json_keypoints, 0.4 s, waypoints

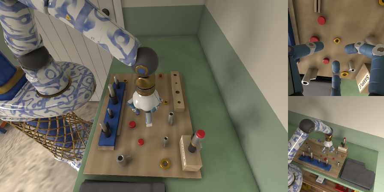R 509 -165 928, 0 0 -100, 94 -34 0, 44, tips 0 -36 138, 23 14 133, -23 13 133. Base. Camera 532 -466 1402, -6 64 -76, 100 4 -4
{"arm": {"points": [509.6, -164.9, 1047.9, 479.1, -153.7, 928.0, 539.4, -175.4, 927.7], "thumb": [0.0, -35.9, 138.0], "index": [23.5, 13.7, 132.8], "middle": [-23.5, 13.5, 132.9]}, "base": [0.0, 0.0, 0.000]}

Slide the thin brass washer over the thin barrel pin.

{"arm": {"points": [511.7, -166.2, 998.7, 486.1, -156.8, 878.7, 537.4, -174.9, 878.7], "thumb": [0.0, -28.2, 135.2], "index": [21.0, 12.5, 132.2], "middle": [-21.4, 12.6, 132.1]}, "base": [0.0, -0.2, 0.000]}
